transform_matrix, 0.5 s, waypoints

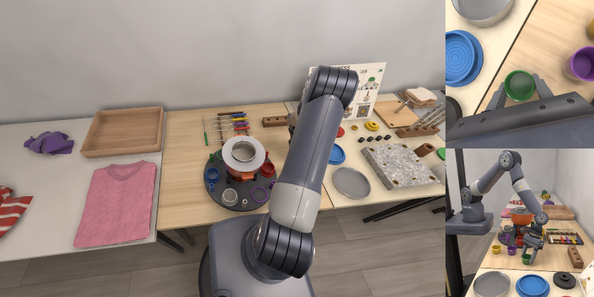R 434 -293 26, -30 -30 -90, -71 71 0, 55. Base. Head -7 54. Camera 14 144 765, 58 -7 -81, -12 -99 0
matrix: -0.642 -0.705 -0.302 0.434 -0.638 0.709 -0.299 -0.293 0.425 0.001 -0.905 0.026; gripper: 0.055
base: 0.000 0.000 0.000
head: -0.120 0.950

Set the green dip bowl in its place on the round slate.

matrix: -0.808 -0.450 -0.381 0.499 -0.408 0.893 -0.191 -0.138 0.426 0.001 -0.905 0.111; gripper: 0.045
